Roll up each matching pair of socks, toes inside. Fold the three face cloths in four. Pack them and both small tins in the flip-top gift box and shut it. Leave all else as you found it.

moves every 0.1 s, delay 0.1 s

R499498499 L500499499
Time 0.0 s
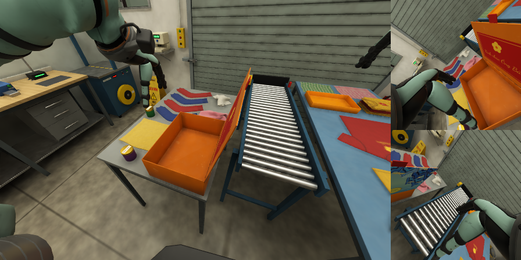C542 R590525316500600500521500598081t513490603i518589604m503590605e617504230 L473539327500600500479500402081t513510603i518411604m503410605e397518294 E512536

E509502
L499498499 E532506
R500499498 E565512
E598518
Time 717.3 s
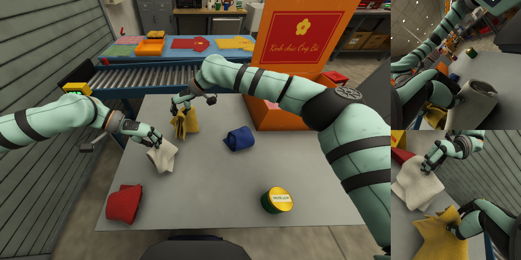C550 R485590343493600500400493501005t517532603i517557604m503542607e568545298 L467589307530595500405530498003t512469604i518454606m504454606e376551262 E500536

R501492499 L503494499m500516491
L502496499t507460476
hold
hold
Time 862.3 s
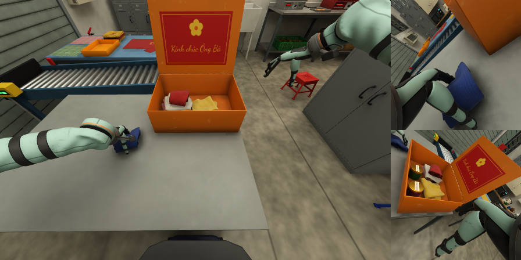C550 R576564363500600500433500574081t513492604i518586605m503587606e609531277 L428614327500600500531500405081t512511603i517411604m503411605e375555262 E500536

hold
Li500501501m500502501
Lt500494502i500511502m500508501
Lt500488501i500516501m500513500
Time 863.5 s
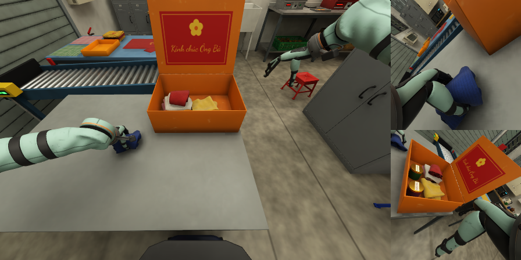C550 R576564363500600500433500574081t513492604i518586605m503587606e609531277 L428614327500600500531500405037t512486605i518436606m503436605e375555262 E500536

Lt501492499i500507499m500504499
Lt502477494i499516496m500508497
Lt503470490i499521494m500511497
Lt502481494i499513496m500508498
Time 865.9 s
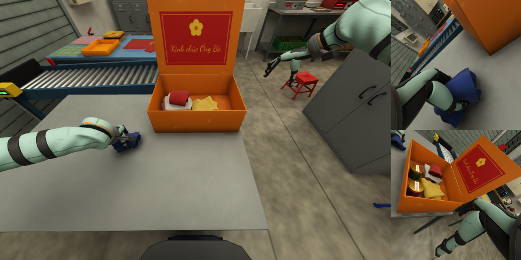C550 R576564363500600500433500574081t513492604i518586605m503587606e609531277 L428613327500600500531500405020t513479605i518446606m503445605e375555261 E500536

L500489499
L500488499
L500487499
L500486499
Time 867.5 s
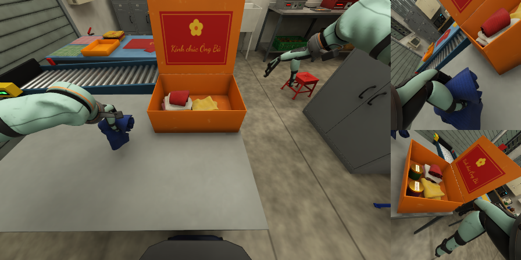C550 R576564363500600500433500574081t513492604i518586605m503587606e609531277 L429589328500600501529501404020t513479605i518446606m503445605e375543261 E500536

L505475501502502500500
L505478501501502500500
L504481500501502501500
L503483500
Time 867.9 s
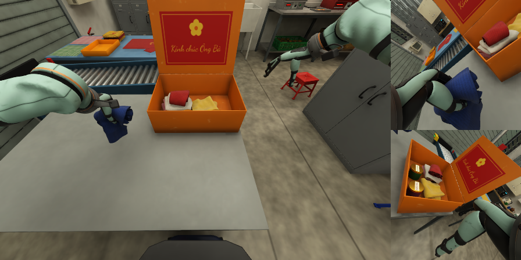C550 R576564363500600500433500574081t513492604i518586605m503587606e609531277 L432579329499600504527504404020t513479605i518446606m503445605e376539262 E500536

L502487500501501500500
L502492499
hold
hold
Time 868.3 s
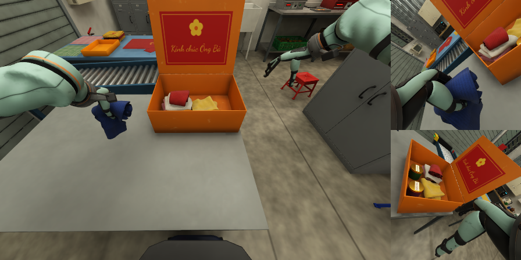C550 R576564363500600500433500574081t513492604i518586605m503587606e609531277 L433574329498600505525505403020t513479605i518446606m503445605e377537262 E500536

hold
hold
hold
hold
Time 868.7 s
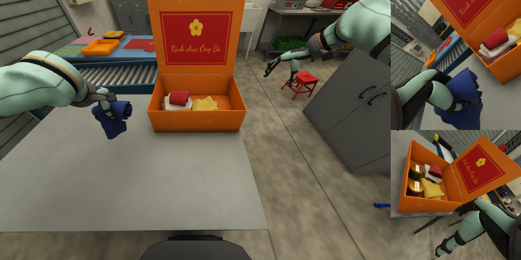C550 R576564363500600500433500574081t513492604i518586605m503587606e609531277 L433574329498600505525505403020t513479605i518446606m503445605e377537262 E500536

hold
hold
hold
hold
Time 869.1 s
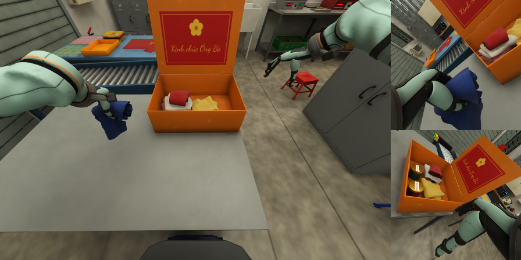C550 R576564363500600500433500574081t513492604i518586605m503587606e609531277 L433574329498600505525505403020t513479605i518446606m503445605e377537262 E500536

hold
hold
hold
R499498499
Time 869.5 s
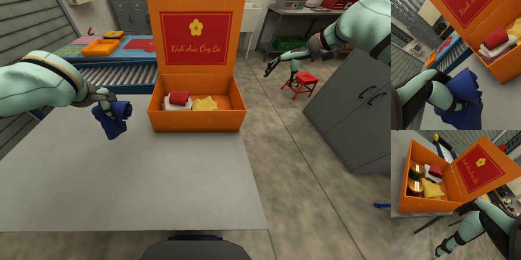C550 R576564363500600500433500574081t513492604i518586605m503587606e609531277 L433574329498600505525505403020t513479605i518446606m503445605e377537262 E500536

R497498499 B500498500
R496498498 B500496500
R497499498 B500495500
R496499499 L501498499 B500494500
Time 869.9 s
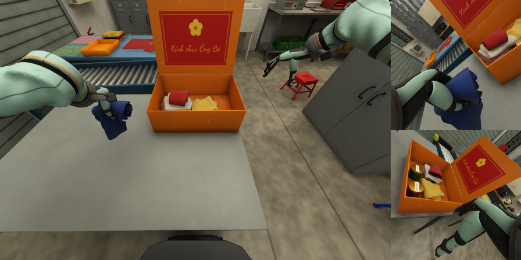C550 R575564363500600500433500574081t513492604i518586605m503587606e609531277 L433574329499600505525505403020t513479605i518446606m503445605e377537262 E500536

R493499499 B500493501
R492498498 B500492501
R492498498 B500491500
R492499498 B500490500
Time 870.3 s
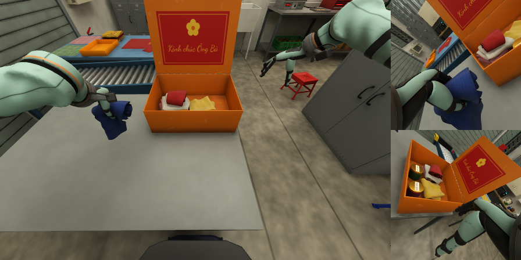C550 R572564363500600500433500574081t513492604i518586605m503587606e608530277 L433574329499600505525505403020t513479605i518446606m503445605e376537262 E500536

R492499498 B500490500
R491498498 B500490501
R490498499 B500490501
R490498499 B500490500
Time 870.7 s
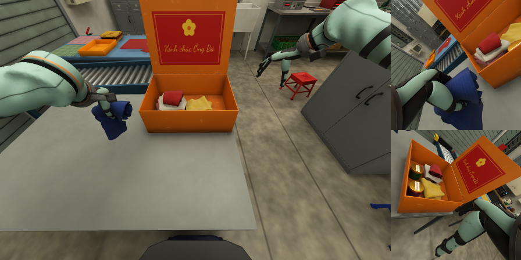C550 R568564363500600500433500574081t513492604i518586605m503587606e607530278 L433574329498600505525505403020t513479605i518446606m503445605e376537262 E500536

R491498498 B500490500
R492498498 B500491501
R492499498 B500492501
R492499499 B500492500
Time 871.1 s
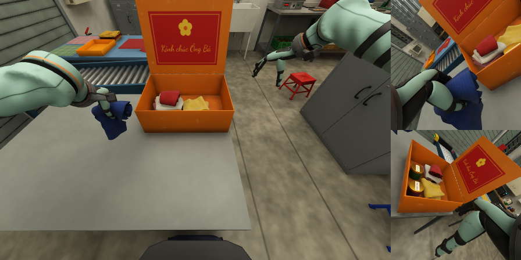C550 R564564363500600500433500574081t513492604i518586605m503587606e606530279 L433574329498600505525505403020t513479605i518446606m503445605e376537262 E500536

R494498499 B500493500
R496498498 B501495500
R497498498 B501497500
R497498499 B500498500
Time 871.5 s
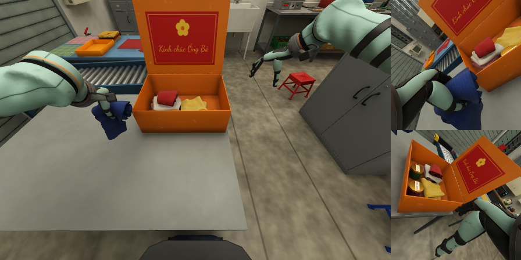C550 R562564363500600500433500574081t513492604i518586605m503587606e605530280 L433574329498600505525505403020t513479605i518446606m503445605e376537262 E500536

hold
R498498498 B500499500
R498499498 B500498500
R497499499 B500497500
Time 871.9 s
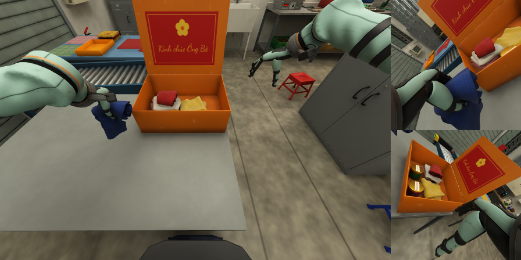C550 R561564363500600500433500574081t513492604i518586605m503587606e606530280 L433574329499600505525505403020t513479605i518446606m503445605e377537262 E500536

R496499499 B500495500
R495499499500501500500 B500494501
R494498498 B500493501
R493498498 B500492500
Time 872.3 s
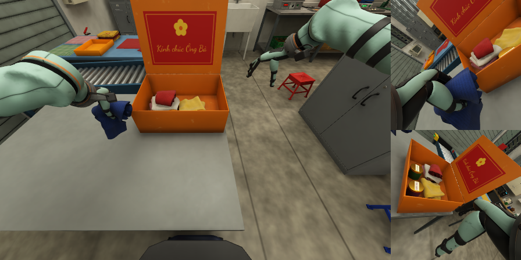C550 R559564363500600500433500574081t513492604i518586605m503587606e605530280 L433574329498600505525505403020t513479605i518446606m503445605e377537262 E500536

R492498498 B500491500
R492498499 B500490500
R491498499 B500490501
R491499498 B500490501
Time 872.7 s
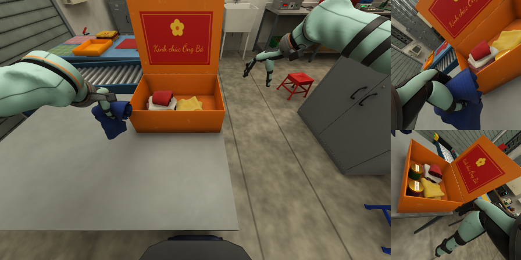C550 R555564363500600500433500575081t513492604i518586605m503587606e603529281 L433574329498600505525505403020t513479605i518446606m503445605e376537262 E500536

R490499498e494497504 B500490500
R491498498 B500490500
R492498499 B500490500
R492498499 B500491501
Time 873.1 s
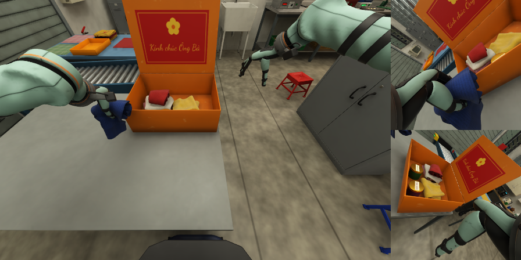C550 R552563362500600500433500575081t513492604i518586605m503587606e602527282 L433573329498600505525505403020t513479605i518446606m503445605e377537262 E500536

R493499498 B500492501
R493498498 B500493500
R494498498 B500494500
R496499499 B500495500
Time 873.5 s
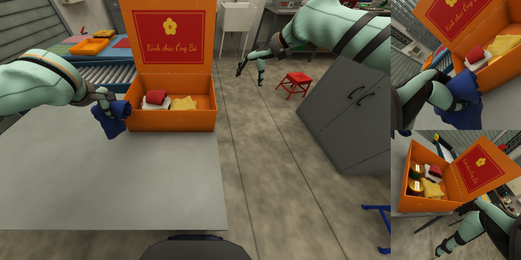C550 R548563362500600500433500575081t513492604i518586605m503587606e600527283 L433573329498600505525505403020t513479605i518446606m503445605e376537262 E500536

R497499499
B500499500
R498498498 B500499500
R497498498 B500497500
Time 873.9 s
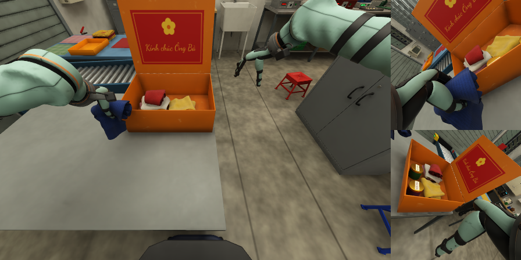C550 R547563362500600500433500575081t513492604i518586605m503587606e600527283 L433573329498600505525505403020t513479605i518446606m503445605e376537262 E500536

R496498499 B500496500
R496498499 B500494501
R494498499 B500492501
R493499498 B500491500
